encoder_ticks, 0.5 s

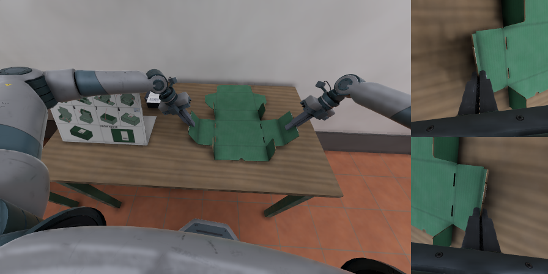R joints 76 51 -89 80 108 -70 16, 647 -307 65, -6 43 -90, 10 -90 -43, 2. L joints 80 47 -97 104 92 -55 60, 595 155 65, 5 -43 -90, 10 -90 43, 3. Torso joints 704. Base. Head 9 54. Camera 125 11 640, 57 9 -81, 16 -99 0
2914,2627,1033,2957,3278,1250,2234,2,2955,2577,940,3228,3093,1427,2734,3,704,0,0,2048,2151,2667

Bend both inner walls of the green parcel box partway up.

2958,2615,1015,2992,3227,1224,2305,0,2999,2535,932,3226,3082,1361,2794,5,704,0,0,2048,2150,2667
